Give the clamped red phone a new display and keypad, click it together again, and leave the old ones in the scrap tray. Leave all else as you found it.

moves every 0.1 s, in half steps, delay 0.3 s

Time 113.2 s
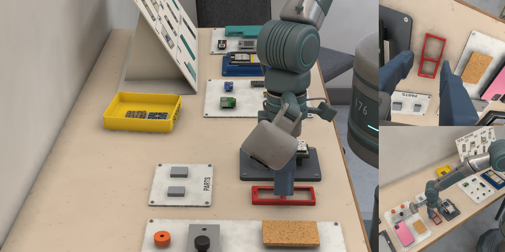C528 R535656472499600490494490401058e583536539

R501512504498500500460
R501504508500500500460
R501498506500500500460
R503494504500500500490
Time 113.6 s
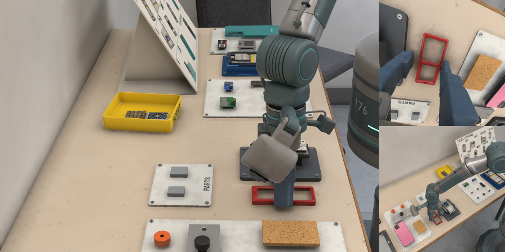C528 R535662472499599490494490401046e582539538

R502478502500500500490
R502464502500500500490
R500470502
hold
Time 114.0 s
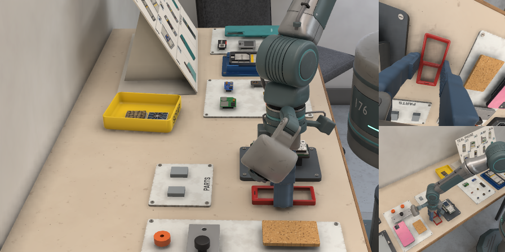C528 R535659473499600490494490401045e582538539

hold
hold
hold
hold
